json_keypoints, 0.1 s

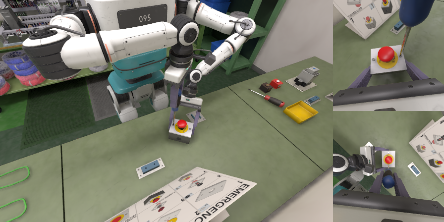R 407 -17 228, 0 0 -100, 55 -84 0, 34. L 429 20 31, 40 -44 -81, -74 -67 0, 101. Base. Camera 723 -274 638, -54 37 -76, 53 84 3
{"right": {"points": [407.3, -16.6, 347.8, 392.0, 6.0, 227.8, 421.8, -39.6, 227.8]}, "left": {"points": [381.6, 72.7, 127.4, 384.2, -20.8, 30.9, 474.1, 60.5, 30.6]}, "base": [0.0, 0.0, 0.000]}

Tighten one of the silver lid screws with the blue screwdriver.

{"right": {"points": [406.7, -14.6, 345.8, 405.9, -5.5, 225.7, 407.9, -25.4, 225.9]}, "left": {"points": [381.5, 72.8, 127.6, 387.8, -17.3, 31.0, 470.2, 57.3, 30.8]}}
